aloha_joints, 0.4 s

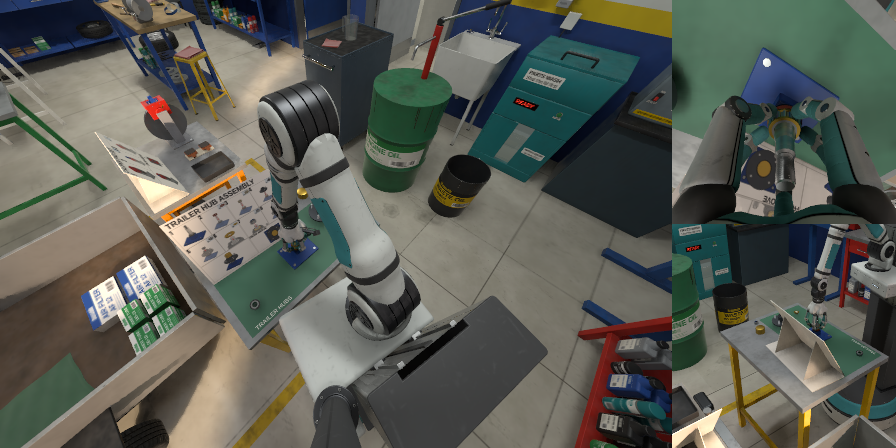R joints -8 36 125 1 19 -74, 467 60 71, 0 0 -100, 15 99 0, 39, tips 0 -27 146, 26 -8 146, 16 23 147, -16 23 146, -26 -9 146. Torso joints 781. Base. Camera 2 151 894, 47 -29 -84, -52 -85 0
[-0.142, 0.623, 2.179, 0.011, 0.335, -1.286, 0.25, 0.000, -0.027, 0.146, 0.026, -0.008, 0.146, 0.016, 0.023, 0.147, -0.016, 0.023, 0.146, -0.026, -0.009, 0.146, 0.781, 0.000, 0.000, 0.000]

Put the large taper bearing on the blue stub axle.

[-0.142, 0.624, 2.180, 0.009, 0.333, -1.285, 0.32, 0.000, -0.033, 0.146, 0.032, -0.010, 0.146, 0.020, 0.027, 0.147, -0.020, 0.028, 0.146, -0.032, -0.011, 0.146, 0.781, 0.000, 0.000, 0.000]
